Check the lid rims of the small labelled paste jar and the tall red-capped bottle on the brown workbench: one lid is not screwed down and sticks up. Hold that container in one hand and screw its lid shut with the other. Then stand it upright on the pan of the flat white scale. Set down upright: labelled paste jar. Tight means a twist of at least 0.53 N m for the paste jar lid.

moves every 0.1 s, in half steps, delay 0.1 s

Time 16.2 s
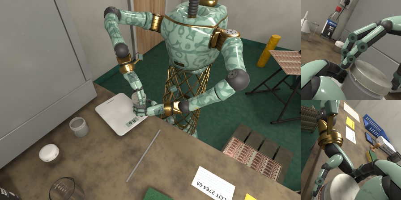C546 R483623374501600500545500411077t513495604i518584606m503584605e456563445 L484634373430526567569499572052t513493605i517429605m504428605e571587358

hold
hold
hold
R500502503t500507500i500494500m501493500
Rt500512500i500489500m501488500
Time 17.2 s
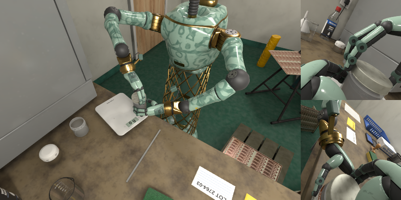C546 R483623374500600500546499411060t513503604i518577606m503575606e456563445 L485633373430526567569500572052t513493605i517429605m504428605e571587358

Rt502534494i500478498m500488498
R502500504500506500500t502535493i500477498m500486498 L502498504500498500500
R502500504500522500500 L504498505499488502500
R503500502502538501500e519468491 L503498507499478502500
R503500502502550501500i498478498 L504496508500472500500
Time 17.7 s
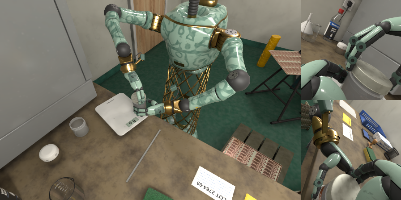C546 R483623374500600500535500406057t512505604i519575605m503575605e457560445 L484634373426526562564500577052t513493605i517428605m504428605e572588358

R503500502500558500500 L506496509500468500500
R502500504500562500500 L506498509500466500500
R502502501498564499500e534480475 L504500508500464500500
R502502501498566499500 L501500508500464500500
R499500502498566499500 L500500510500464500500
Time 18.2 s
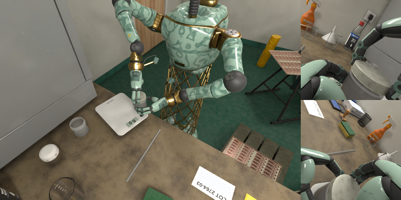C546 R483623374500600501486501401057t512505604i519575605m503575605e468548440 L485633373411526539540500592052t513493605i517428605m504428605e569590359

R499500502497566500500 L503500510500464500500
R500500503499566502500 L503498510500464500500
R500500503500564500500 L503498510499464502500
R502500501498560499500 L503500510499466502500
R500500503497552500500e525514471 L501500508502472501500
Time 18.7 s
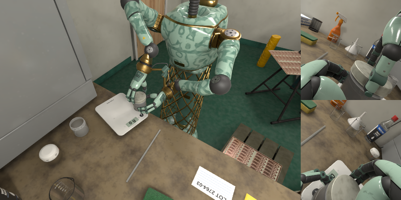C546 R483623374500600501427501432057t512504604i518574606m503574605e478546432 L485633374404526503503501600052t513493605i518428605m504428605e560597363

R499498502499538502500 L500498507502480501500
R499500502500520500500 L501498506
hold
Rt505536493m501488498
hold
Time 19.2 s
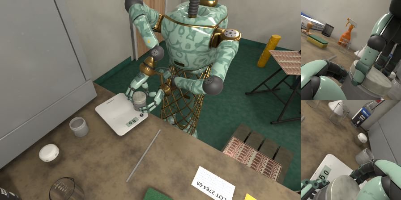C546 R483623374500600500413500451057t512504604i518574606m503574605e483548428 L485634374404527491491500600052t514493605i518428605m504428605e556600367

Rt506545488i498473496m501484497 Lt504457487i499528494m500517497
Rt506554480i498466492m501480495 Lt505449479i499535490m500520495
R499498502500504500500 L500498503499498502500t505448478m500521495
R499498502500516500500t506554479i499466492
R498498503499526502500 L502500501502498501500
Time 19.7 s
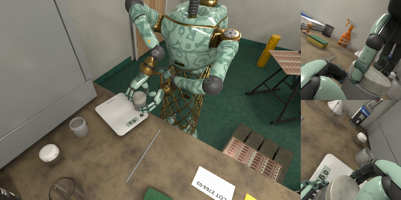C546 R483623374500600501412500453056t512504604i518574606m503573605e483548427 L485633375404526490490500600051t514492605i515428605m503428605e555601367

R499498504499530502500 L502500501502496501500
R500498503500532500500
R500500503500532500500
R498500503498530499500 L503500500499496502500
R497498505498522499500t513553479
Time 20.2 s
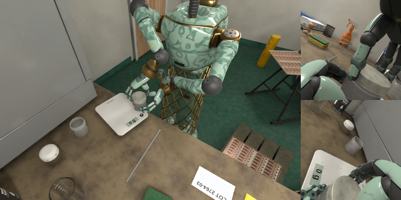C546 R484623374500600500403500476056t507505604i520573606m504575605e487550424 L485633375404526490489500599051t513492605i515429605m503428605e555601367

R498498506500516500500 L502498501502496501500
R498498506500514500500t516553479m500478495
R499498504500514500500
R499498504500514500500t518553479
R498498503500516500500 L503500500499494502500
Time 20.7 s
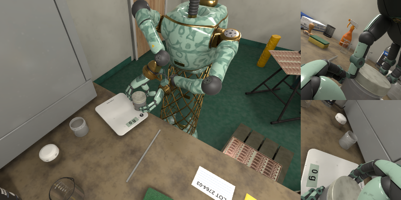C546 R484623374500600500400500491055t505506604i520573605m505575605e489551422 L485633375404526489489500599051t512492605i515429605m503428605e555601367

R498498503500524500500e502522487
R499498504500530500500t518554478i496467492m499478495 L500500500500494500500
R499500504500496500500 L500500503500500500500
hold
L500498503
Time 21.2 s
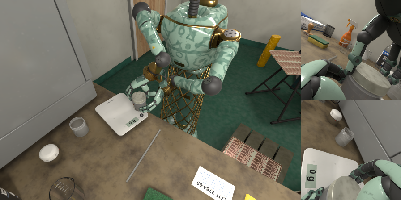C546 R484623374500600500400500498056t510505604i520573605m504575605e490553421 L485633375404527490489500599051t512492604i515428605m503428606e555601367

hold
hold
hold
R500500503500506500500
R500498503500518500500
R500498503500528500500 L502498504500494500500
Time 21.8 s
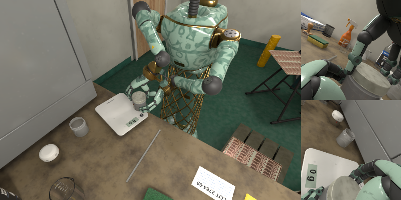C546 R484623374500600500400500496056t512505604i519573605m504574605e489553422 L485633375404526490490500599051t512492604i515428605m503428606e555601367

R502500504500532500500t514554478i497466492 L500500503500492500500
R501500506499532502500 L500500503
R499500504500492500500 L502498501500500500500
Rt516554477m499477495
R499498504
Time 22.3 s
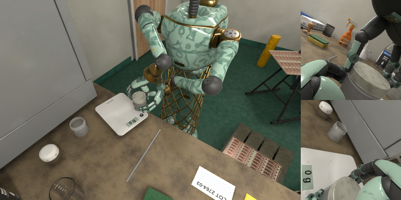C546 R484623374500600500401500513056t511505604i519573605m504575605e491554420 L485633375404526490490499599051t510492604i515428605m503427606e555601367

R499498504500504500500
hold
Rt507536492i498479497m501487498 Lt507453483i502533492m500520495
Rt501506500i499496500m500498500 Lt506457486i502530494m500519496
Rt500499500i500501500m500501500 Lt506460488i501528495m500518496
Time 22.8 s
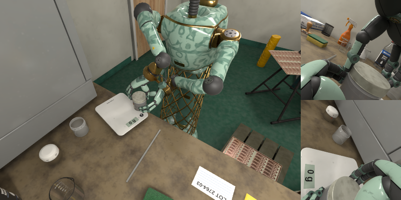C546 R484623374500600500400500504057t516505605i518574605m502575605e491553421 L485633375404526492491499600051t511492604i517428605m503427606e556600367

Rt501498500i500502500m500502500 Lt506462489i500526495m500517496
Rt502498499i500503500m500503500 Lt505463490i500525495m500516496
Rt501495499i500506500m500506500 Lt505464491i499524496
Rt500486498i500514499m501513500 Lt504464491i499523496m500515497
Rt498489500i500511499 Lm500514497
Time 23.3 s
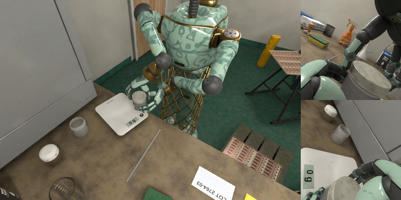C546 R484623374500600500400500506066t516500604i518578605m502579606e491554420 L485633375404526490489500599052t512493604i518429605m503428605e555601367

Rt498496500i500504499m501505499 Lt503465491
Rt498502501i500497501m501499500
Rt499504501m500496500 Lt503465492i500522497
Rm500497500
hold
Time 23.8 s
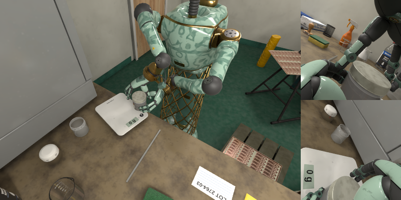C546 R484623374500600500400500506081t513493604i518586605m503586605e491554420 L485633375404526490489500599052t513493604i518428605m503428605e555601367

hold
R500494503
R500478503
R500458507499498502500
R499438512499492502500e492470521
R498426520499484504500e487460532 L494500505
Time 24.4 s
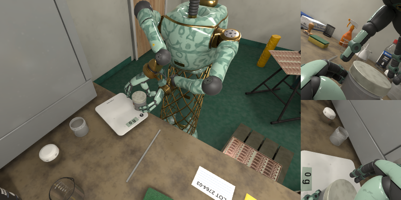C546 R484620374500600500400500506080t513493604i518586605m503585605e492551422 L485633375404526490489500599052t513493604i518429605m503428605e555601367

R498426530499474509500e486452544 L474500506500502500500
R496428537496466512500e486450554 L449500506
R495430538496464512500e485454560 L425500509500502500500
R496432537499466512500e484462562 L411500508500504500500
R495432535499466512500e482468561 L411504508
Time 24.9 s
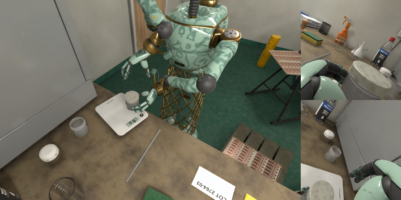C546 R483598381492600496403491479080t513493604i518586605m503585605e488537437 L474633376404526491491499600052t513493604i518429605m503428605e549601371

R495440531499470509500e481476558 L427508507501502498500
R498456523500478507500e486488541 L456516503
R502472514499486504500e489496522 L484524501500502500500
R507488505500494503500 L498524499
L503518500
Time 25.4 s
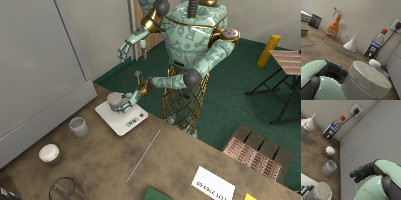C546 R481583388485599492412483456080t513493604i518586605m503585605e484530451 L457637377404527493493499600052t513493604i518429605m503428605e540604381

hold
R502500501
hold
hold
hold
